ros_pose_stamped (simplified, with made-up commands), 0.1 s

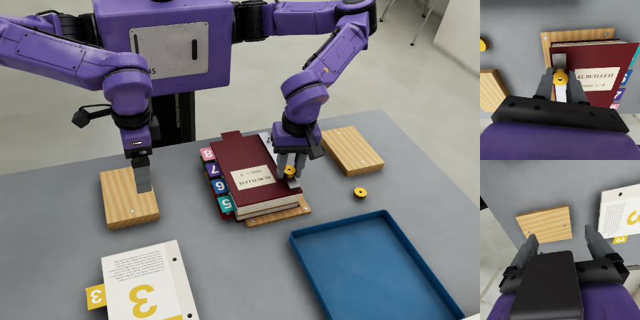R 470 -143 136, 0 0 -100, 100 -1 0, 94. L 510 178 83, -1 0 -100, -24 -97 0, 28. Base. Camera 1090 -183 726, -68 28 -68, 33 94 6
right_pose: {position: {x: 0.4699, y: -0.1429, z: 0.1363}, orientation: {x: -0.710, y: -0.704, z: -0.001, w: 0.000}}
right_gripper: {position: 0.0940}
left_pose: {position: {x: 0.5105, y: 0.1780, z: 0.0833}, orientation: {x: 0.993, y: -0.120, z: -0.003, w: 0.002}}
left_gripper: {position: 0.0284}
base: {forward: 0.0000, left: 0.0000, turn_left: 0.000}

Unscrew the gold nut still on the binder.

right_pose: {position: {x: 0.4701, y: -0.1430, z: 0.1360}, orientation: {x: -0.710, y: -0.704, z: -0.001, w: 0.000}}
left_pose: {position: {x: 0.5106, y: 0.1780, z: 0.0832}, orientation: {x: 0.976, y: 0.218, z: -0.004, w: -0.001}}
left_gripper: {position: 0.0000}
